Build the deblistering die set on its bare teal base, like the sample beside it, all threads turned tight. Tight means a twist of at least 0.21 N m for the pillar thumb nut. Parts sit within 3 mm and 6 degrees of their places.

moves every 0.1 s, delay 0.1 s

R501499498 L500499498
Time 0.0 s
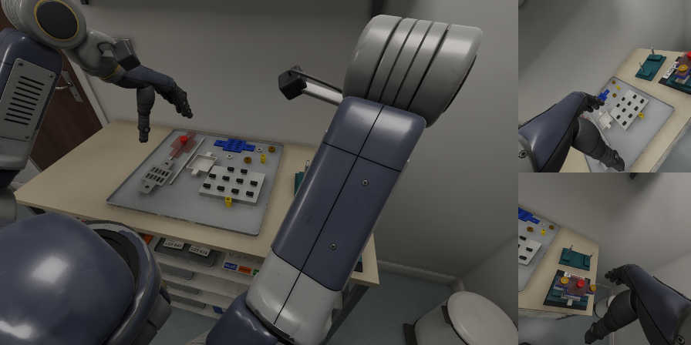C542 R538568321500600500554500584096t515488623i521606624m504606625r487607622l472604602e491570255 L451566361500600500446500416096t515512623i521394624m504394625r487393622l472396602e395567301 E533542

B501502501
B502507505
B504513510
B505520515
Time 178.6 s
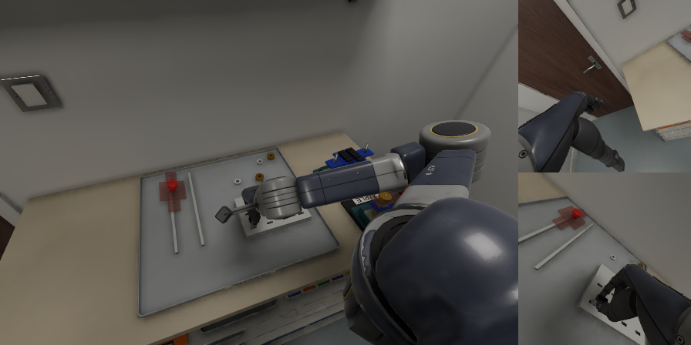C544 R496633344500600500465500594000t515536624i516557626m507544566r490541558l478541553e582564328 L359565235500600500556500417096t515512623i521394624m504394625r487393622l472396602e393566161 E466544

R520486512
R530484518500499500500e530477472
R538484522i502488496m500501499r499501499e531473465
R542485525500499501500e528472461
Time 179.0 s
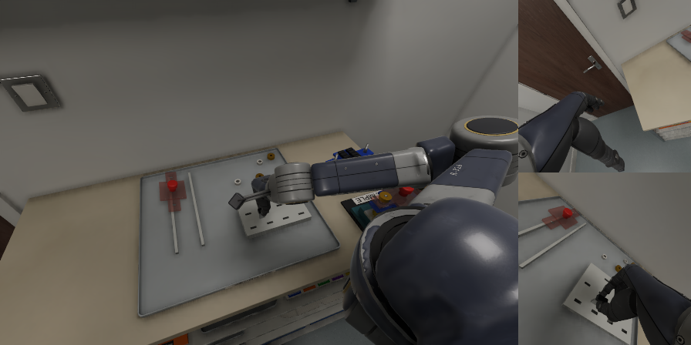C544 R506627350500600500464500593000t515536624i516557625m507544563r490541557l478541551e594555317 L359565235500600500556500417096t515512623i521394624m504394625r487393622l472396602e393567161 E466544

R543486526500499501500e522473462
R542487526500498500500e517476466
R542488526e511479471
R543488527e510488474
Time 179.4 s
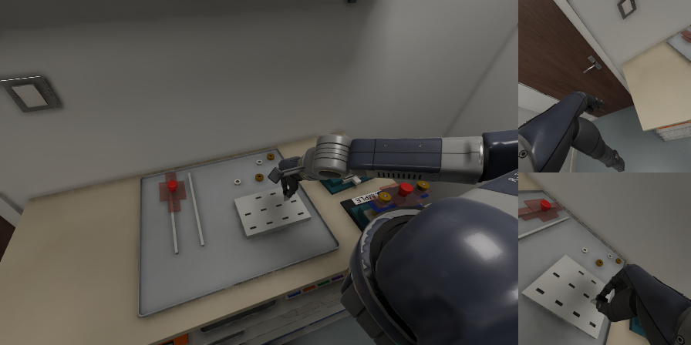C544 R524622362500600500462500593000t515537624i516557626m507545563r490542556l478541551e601544302 L359565236500600500556500417096t515512623i521394624m504394625r487393622l472396602e392567161 E466544

R543489527500499500500e509498479
R543490526e508502483
R544491526501498500500e507506486
R543491526e505511492
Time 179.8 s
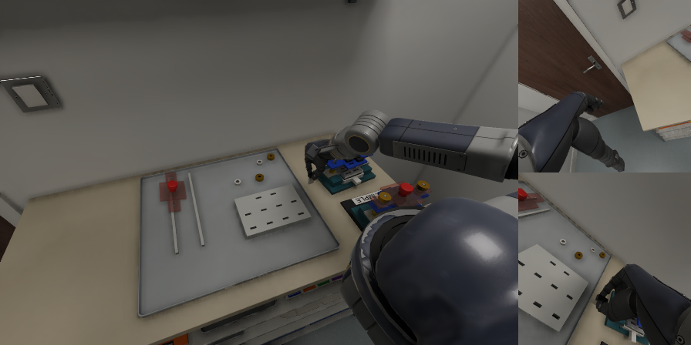C544 R545617376499600500461500592000t515537624i516557626m507545563r490542556l478541551e605545294 L359565236500600500556500417096t515512623i521394624m504394625r487393622l472396602e392567161 E466544

R543492526e505515495
R543493526500499499500e503518501
R543495525500498499500e502519503
R540497523e500516506
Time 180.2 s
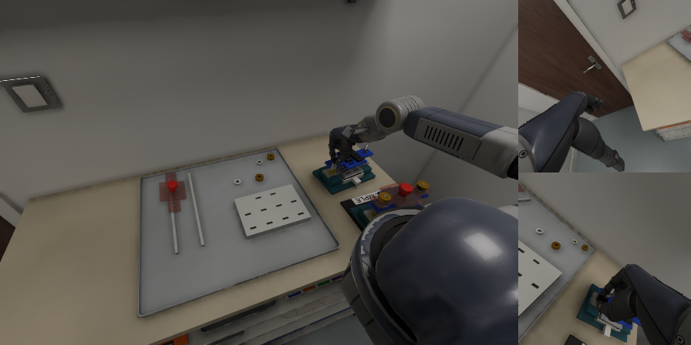C544 R561614386500600500460500592000t515537624i516557626m507545563r490542556l478541551e606552294 L359565236500600500556500417096t515512623i521394624m504394625r487393622l472396602e392567161 E466544

R533500519500499500500e499514507
R524503514e498510508
R514508508
R505511502
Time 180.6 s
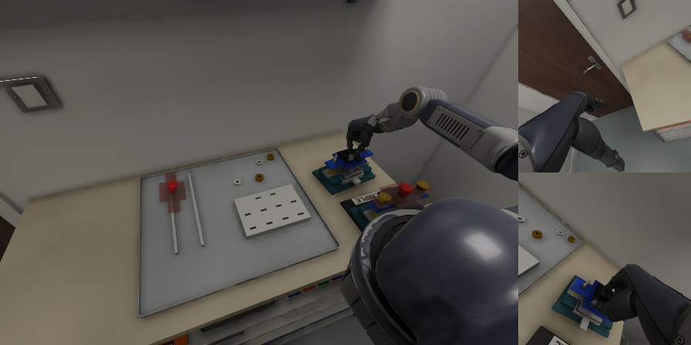C544 R574615394499600500459500591000t515537624i516557626m507545563r490542556l478541551e605557296 L359565236500600500556500417096t515512623i521394624m504394625r487393622l472396602e392567161 E466544

R501507499
hold
R500499499
hold
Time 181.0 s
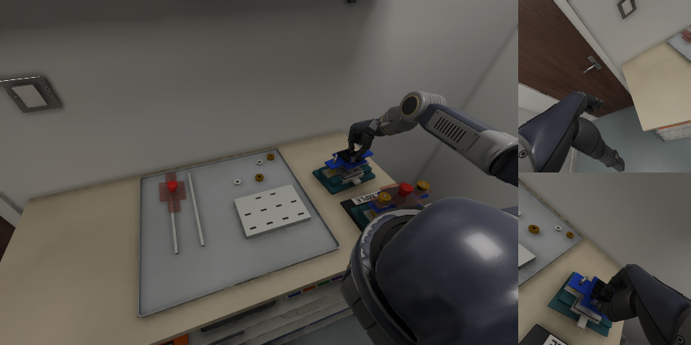C544 R574618394500600500459500591000t515537624i516557626m507545563r490542556l478541551e606558297 L359565236500600500556500417096t515512623i521394624m504394625r487393622l472396602e392567161 E466544

hold
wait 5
R500500498501500500500
R500500498502500500500
R500501498502501501500
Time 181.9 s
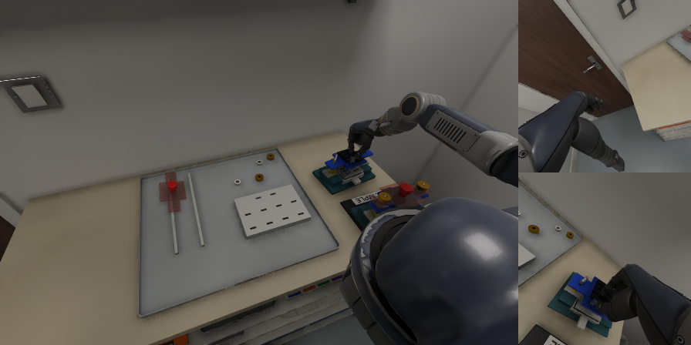C544 R574618394500600501459499591000t515537624i516557626m507545563r490542556l478541551e606559296 L359565236500600500556500417096t515512623i521394624m504394625r487393622l472396602e392567161 E466544

R500502498502501501500
R501504498
R501504499
R501505499
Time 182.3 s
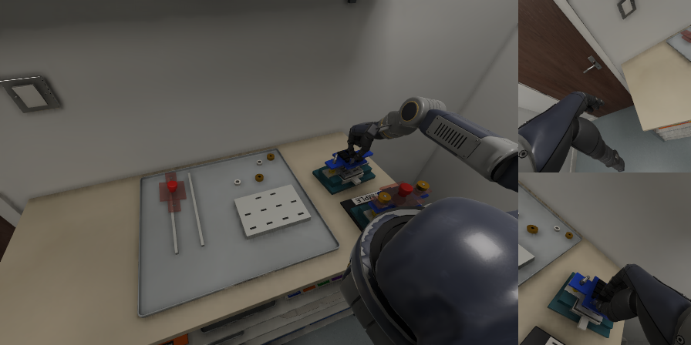C544 R574620394499600503459497591000t515537624i516557626m507545563r490542556l478541551e606560295 L359565236500600500556500417096t515512623i521394624m504394625r487393622l472396602e392567161 E466544

R500505499
R500505499
R500505499
R501505499
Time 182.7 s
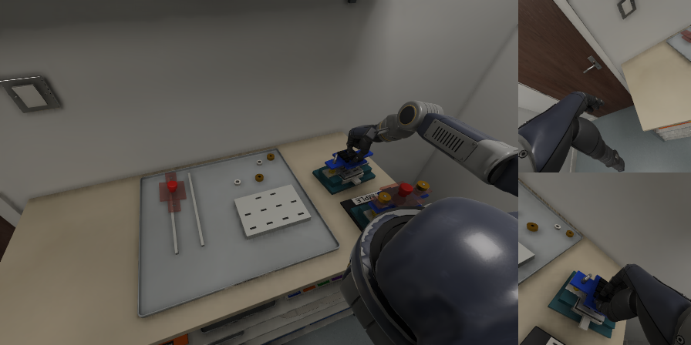C544 R574622394499600503459497591000t515537624i516557626m507545563r490542556l478541551e606562295 L359565236500600500556500417096t515512623i521394624m504394625r487393622l472396602e392567161 E466544

R501504499
hold
hold
Rt501509497i501491497r500501500
Rt500503499i500497499
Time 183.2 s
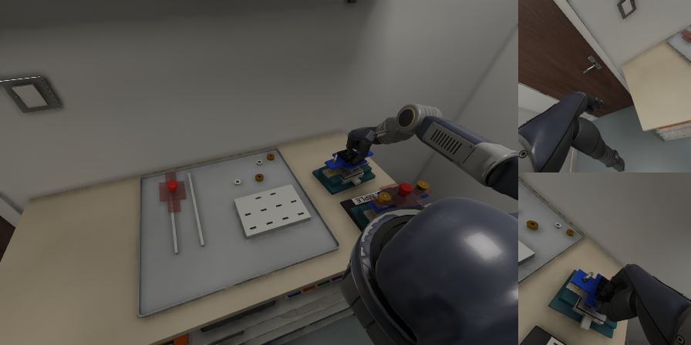C544 R574623394499600503459497591000t515537624i516557626m507545563r490542556l478541551e606563295 L359565236500600500556500417096t515512623i521394624m504394625r487393622l472396602e392567161 E466544

Rt500499500i500501500r500499500
R500498499r500499500
R500491499t500499500i500502500
R498481500t500497500i499503500e500487501 Le500499500
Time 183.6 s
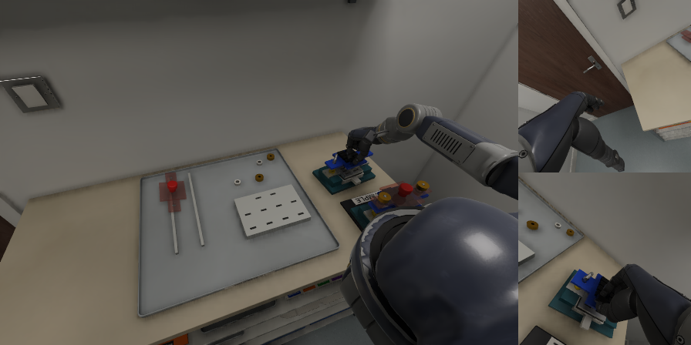C544 R574623394499600503459497591002t515535625i516559626m507545563r490541556l478541551e606562295 L359565236500600500556500417096t515512623i521394624m504394625r487393622l472396602e392567161 E466544

R490473502t500492500i499508500m500500502r500500502l500499501e497479506
R478471505500501500500t500488500i499512500r500499504e494477512
R465478510i500509500m499499507l501498505
R455487514499501500500m499499504r500499506l500500504
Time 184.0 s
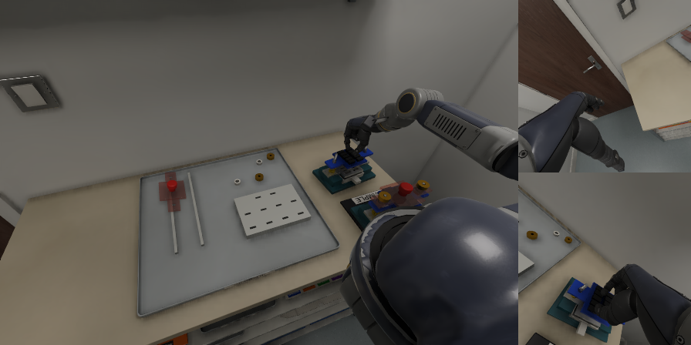C544 R568612396499600503460497592016t514526625i515568626m507545565r490541559l478541552e604553300 L359565236500600500556500417096t515512623i521394624m504394625r487393622l472396602e392567161 E466544

R450498515499502500500m500499508l501499503
R450504515t501500500m500500505r500500504l500500502e479488532
R451510514500501500500m500500505r500500502
R452512514500502500500r500500502l500500502
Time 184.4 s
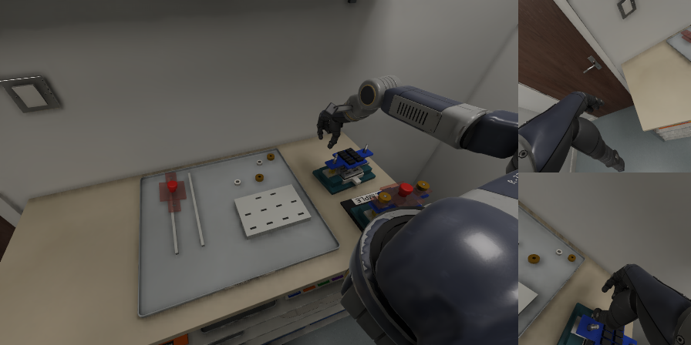C544 R544613404500600501462499593020t515523625i515571626m506543573r490540564l478540557e595549313 L359565236500600500556500417096t515512623i521394624m504394625r487393622l472396602e393567161 E466544

R452515514500502500500
R453517515l501500502e468502533
R453520514500501500500
R454521514500502500500
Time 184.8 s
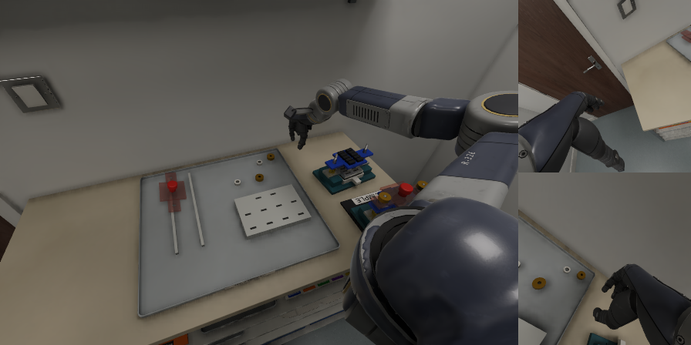C544 R525619410500600501464499593019t515523625i515571626m506543574r490540566l479539559e582550328 L359565235500600500556500417096t515512623i521394624m504394625r487393622l472396602e393567161 E466544

R456524513
R458526512500501500500e461516525
R464528510500501500500e463514520
R472528508500501500500e470517514
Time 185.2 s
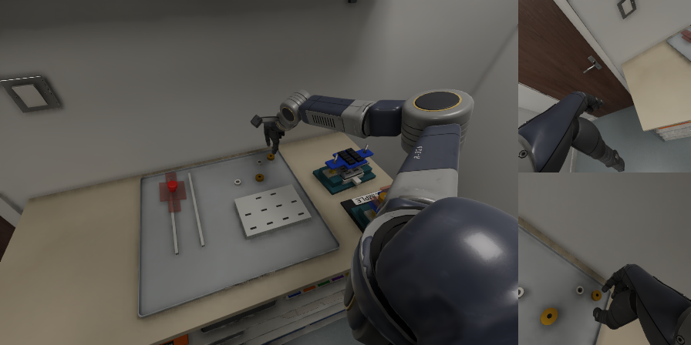C544 R506630415500600500466500594019t515523625i515571626m506543574r490540566l479540559e566556338 L359565235500600500556500417096t515512623i521394624m504394625r487393622l472396602e393567160 E466544

R485524504
R495518501501501500500
R500510500
hold
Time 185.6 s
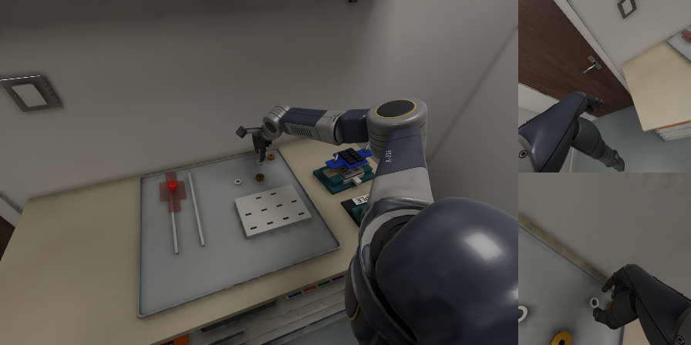C544 R500640417500600500467500594019t515523625i515571626m506543574r490540566l479540559e561561340 L359565235500600500556500417096t515512623i521394624m504394625r487393622l472396602e393567160 E466544

R501499499
hold
R501500499
R501507499
R502514499
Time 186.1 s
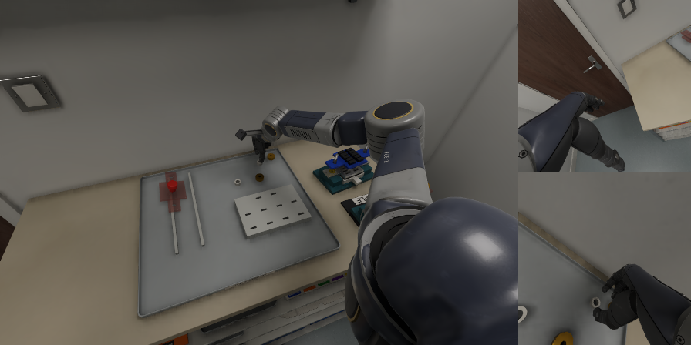C544 R500642417500600500467500594019t515523625i515571626m506543574r490540566l479540559e561562340 L359565235500600500556500417096t515512623i521394624m504394625r487393622l472396602e393567161 E466544

R502516499
R501513500t500505500i500494500
R501507499t500513500i501487500
R501501499500499500500t500505500i500493500
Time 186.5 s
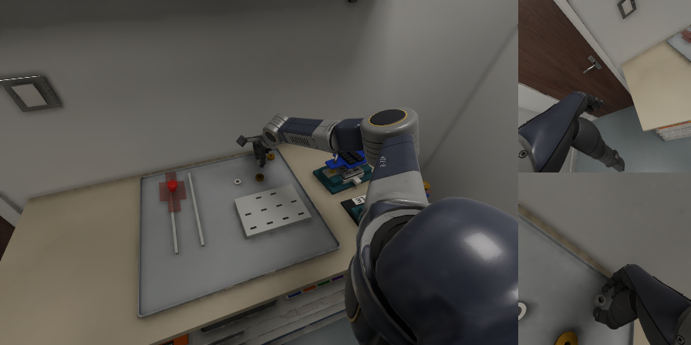C544 R500647418500600500467500594016t515525625i515569626m506543574r490540566l479540559e560566340 L359565235500600500556500417096t515512623i521394624m504394625r487393622l472396602e393567160 E466544

Rt500507499i500492498m500500499r500500499l500500499
Rt500510497i501489496m500500497r500500497l500500497
Rt501513496i502488496
Rm500500497r500500497
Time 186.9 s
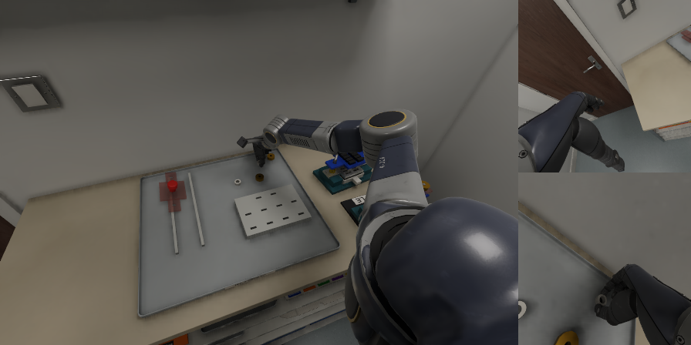C544 R500647417500600500466500594007t515530625i515562625m506543572r490540564l479540557e560566340 L359565235500600500556500417096t515512623i521394624m504394625r487393622l472396602e393567161 E466544

R501495499m500500497r500500497l501501498
R500491499m500500497l501501498
R500489500m500500497r500500497l501501498e499493501
R501489500m500500497r500501497l500500498e499493501
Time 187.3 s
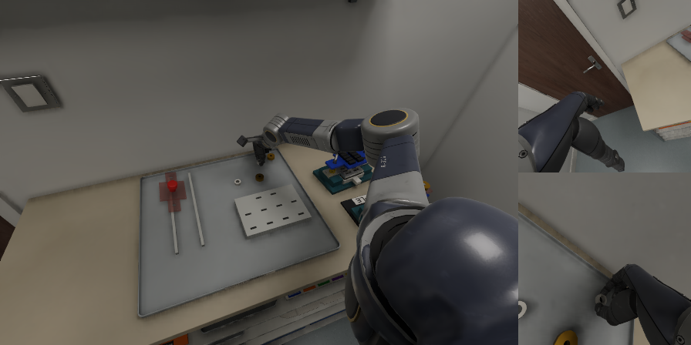C544 R500645417500600500466500594007t515531624i516562625m506544569r490540561l479540555e561564340 L359565235500600500556500417096t515512623i521394624m504394625r487393622l472396602e393567160 E466544

R501492499e500495500
Rm500500497r500501497l500500498
hold
Rm500500497r500501498l500501498
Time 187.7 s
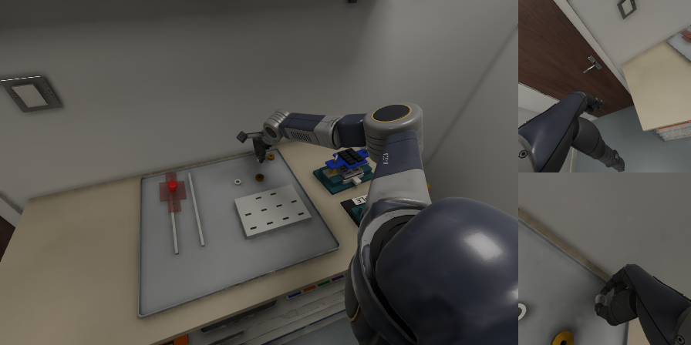C544 R500643417500600500466500594007t515531624i516562625m506544566r490541558l479541553e561563340 L359565235500600500556500417096t515512623i521394624m504394625r487393622l472396602e393567161 E466544

R501498499
R504492499
R510484498m500501499r499502499
R523478497
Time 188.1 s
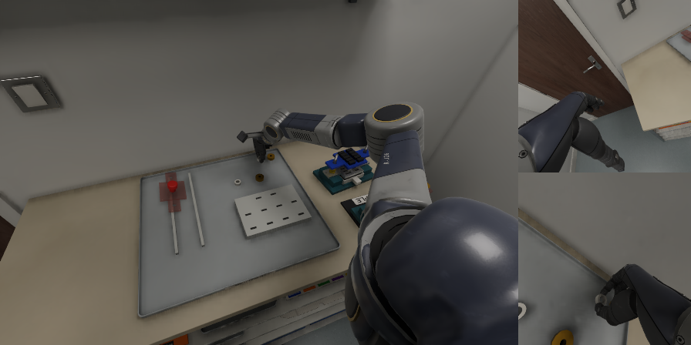C544 R502640417500600500466500594007t515532624i516562625m507544563r490542556l478541551e563561339 L359565235500600500556500417096t515512623i521394624m504394625r487393622l472396602e393567160 E466544

R535475496
R545476495e531487484
R549477494e532488481
R551479494e531494480
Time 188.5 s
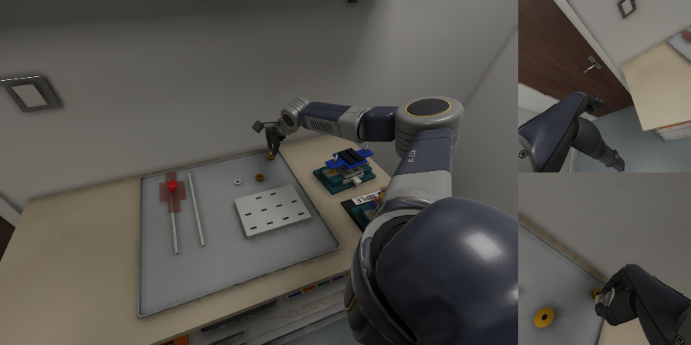C544 R520629415500600500466500594007t515532624i516562625m507545563r490543556l478542551e577555332 L359565235500600500556500417096t515512623i521394624m504394625r487393622l472396602e393567160 E466544

R552481495e530496477
R552483494e528498476
R552483494e525500477
R553484494e522502478
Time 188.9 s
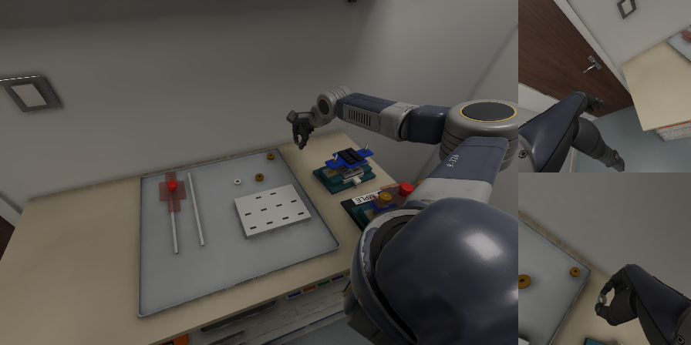C544 R540622413500600500466500594007t515532624i516562625m507545563r490543556l478542551e589554322 L359565235500600500556500417096t515512623i521394624m504394625r487393622l472396602e393567161 E466544

R554486494e519504480
R554487494e516504482
R553488494
R553489494500499500500
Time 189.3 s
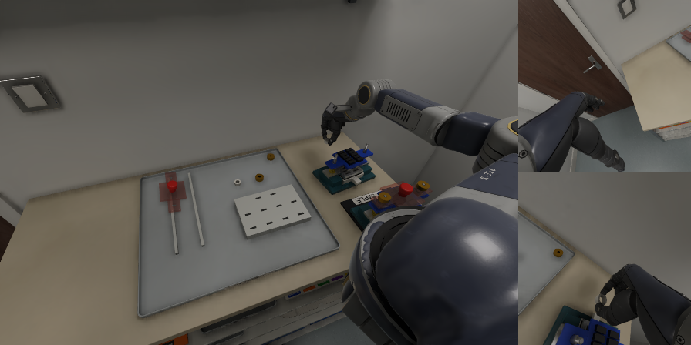C544 R563616411500600500466500594007t515532624i516562625m507545563r490543556l478542551e597556312 L359565235500600500556500417096t515512623i521394624m504394625r487393622l472396602e392567161 E466544

R553490494
R548494495e505504493
R540498495
R526503496
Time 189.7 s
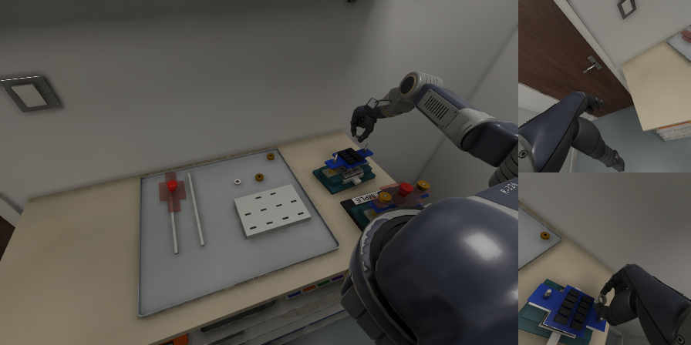C544 R586612409500600500465500594007t515532624i516562625m507545563r490543556l478542551e600558308 L359564236500600500556500417096t515512623i521394624m504394625r487393622l472396602e392566161 E466544

R514506498
R506505499
R502502499
hold
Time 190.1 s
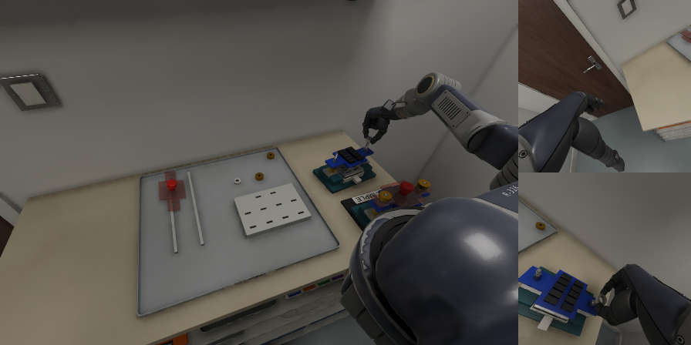C544 R590614409500600500465500594007t515532624i516562625m507545563r490543556l478542551e600560308 L359564236500600500556500417096t515512623i521394624m504394625r487393622l472396602e392566161 E466544

hold
R499502498500500499500
R499506498500500498500
R499510499
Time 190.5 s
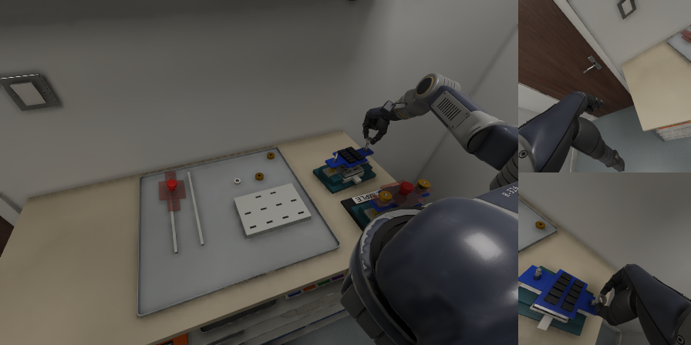C544 R590616408501600500465501594007t515532624i516562625m507545563r490543556l478542551e600560308 L359564236500600500556500417096t515512623i521394624m504394625r487393622l472396602e392566161 E466544

R500512499
R500513499
R501512499
R501511499
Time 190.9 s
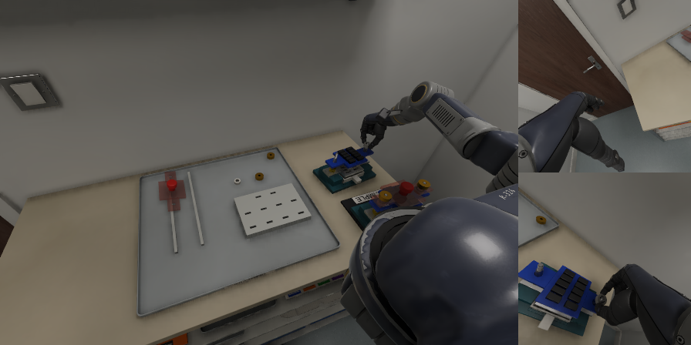C544 R590621408502600500465501594007t515532624i516562625m507545563r490543556l478542551e600563308 L359564236500600500556500417096t515512623i521394624m504394625r487393622l472396602e392566161 E466544

R500511499
R500507499
hold
hold
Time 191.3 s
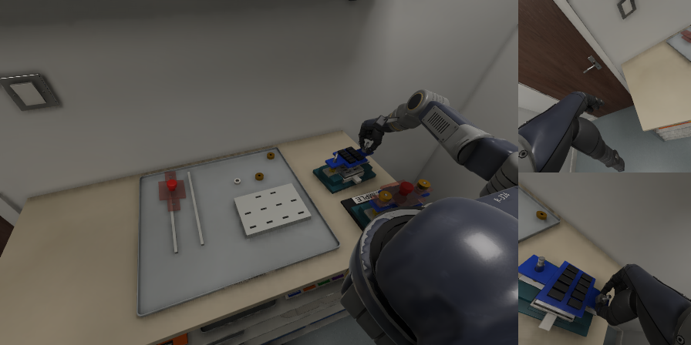C544 R590624408502600500465501594007t515532624i516562625m507545563r490543556l478542551e600565308 L359564236500600500556500417096t515512623i521394624m504394625r487393622l472396602e392566161 E466544

Rt501509498i501492498
Rt500503499i500497499
Rt500499500i500501500
R500498499t500498500i500502500
R500490499t500497500i500503500
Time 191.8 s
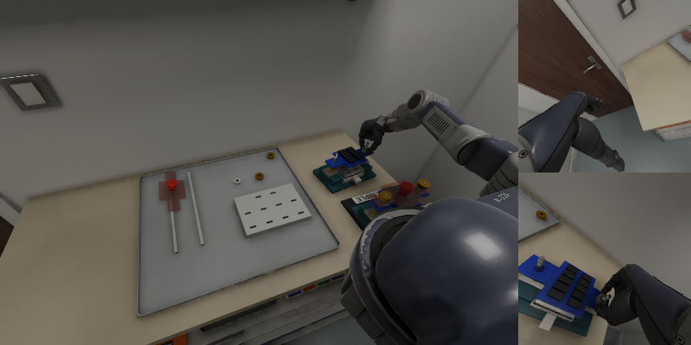C544 R590624408502600500465501594010t515530624i516564626m507545563r490543556l478542551e600565308 L359564236500600500556500417096t515512623i521394624m504394625r487393622l472396602e392566161 E466544

R499481499t500501500i500499500e501486499
R497472498t500496500i500504500m500500501
R492468497500499500500t500495500i500506500m500499505r500499502l501498503
R477472495500497500500t500494500m500499506r500498506l501498505
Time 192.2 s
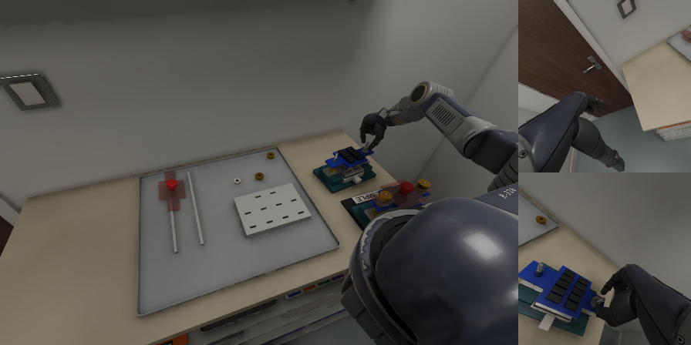C544 R589615408502600500465501594012t515528624i516566626m507545563r490543556l478542551e600559307 L359564236500600500556500417096t515512623i521394624m504394625r487393622l472396602e392566161 E466544

R461480493500496500500i499503500m500500506r500498504l500499504e500483497
R451488492500496500500m500500506r500499506l500499502e498484501
R448494491500496501500t500499500m500500505r500499505l500500502e497488503
R446499491500496501500m500499504e495490506
